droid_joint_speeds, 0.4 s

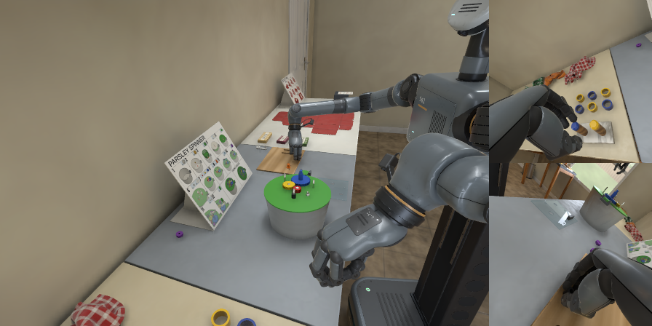R joints 18 64 -18 82 103 -84 -85, 498 -416 25, 0 -1 -100, 5 100 -1, 5, tips 17 37 123, 24 58 124, 6 58 124, -13 40 62. L joints 97 125 -101 100 -80 52 -173, 475 519 289, -1 -1 -100, -97 -25 1, 23, tips 16 -27 124, 25 -67 125, 6 -67 125, -13 -40 66. Torso joints 693. Base. Camera 565 835 662, 15 -87 -47, -99 -13 -7

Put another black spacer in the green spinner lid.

[-0.03, 0.08, 0.07, 0.15, 0.05, -0.03, 0.12, 1.00, 0.000, 0.000, 0.000, 0.000, 0.000, 0.000, 0.000, 0.000, 0.000, 0.000, 0.003, -0.009, 0.00, 0.00, 0.00, 0.00, 0.00, 0.00, 0.00, 0.76, 0.000, 0.000, 0.000, 0.000, 0.000, 0.000, 0.000, 0.000, 0.000, 0.000, 0.000, 0.000, 0.000, 0.000, 0.000, 0.000]
